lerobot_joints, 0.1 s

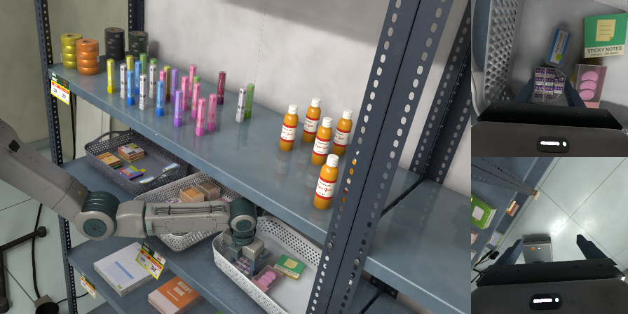R joints 48 0 68 0 -116 0, 725 -240 124, 0 0 -100, 0 -100 0, 110. L joints 48 1 49 -9 -89 -132, 783 282 19, 14 16 -98, 75 -66 0, 60. Torso joints 915. Camera 621 -659 908, 9 86 -49, 99 -4 11
{"right_j1.pos": 47.9, "right_j2.pos": 0.0, "right_j3.pos": 68.2, "right_j4.pos": -0.1, "right_j5.pos": -115.8, "right_j6.pos": 0.0, "right_grip.pos": 100, "left_j1.pos": 48.5, "left_j2.pos": 0.8, "left_j3.pos": 49.1, "left_j4.pos": -8.6, "left_j5.pos": -89.3, "left_j6.pos": -132.0, "left_grip.pos": 54, "t1.pos": 915.2}

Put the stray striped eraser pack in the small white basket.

{"right_j1.pos": 47.9, "right_j2.pos": 0.0, "right_j3.pos": 68.1, "right_j4.pos": -0.1, "right_j5.pos": -115.8, "right_j6.pos": 0.0, "right_grip.pos": 100, "left_j1.pos": 48.6, "left_j2.pos": 0.8, "left_j3.pos": 49.9, "left_j4.pos": -8.5, "left_j5.pos": -90.2, "left_j6.pos": -132.7, "left_grip.pos": 52, "t1.pos": 915.2}
